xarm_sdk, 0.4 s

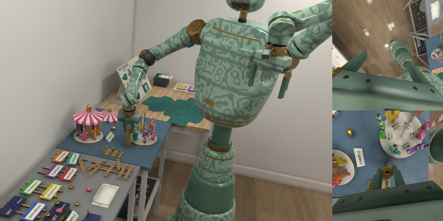R 345 -350 107, -19 -17 -97, -69 73 0, 28. L 300 350 593, 0 0 -100, 0 -100 0, 110. Base. Camera 1250 880 948, -62 -66 -42, -76 65 11
right.set_servo_cartesian([344.6, -350.0, 107.0, 179.9, -14.8, -136.5])
right.set_gripper_position(216)
left.set_servo_cartesian([299.9, 350.2, 592.6, -179.9, 0.0, 0.0])
left.set_gripper_position(850)
base.move(0.0, 0.0, 0.0)

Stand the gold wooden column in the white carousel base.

right.set_servo_cartesian([345.3, -350.3, 110.0, 179.9, -14.8, -136.6])
right.set_gripper_position(169)
left.set_servo_cartesian([299.8, 350.2, 592.6, -180.0, 0.0, 0.0])
base.move(0.1, 0.1, 0.0)
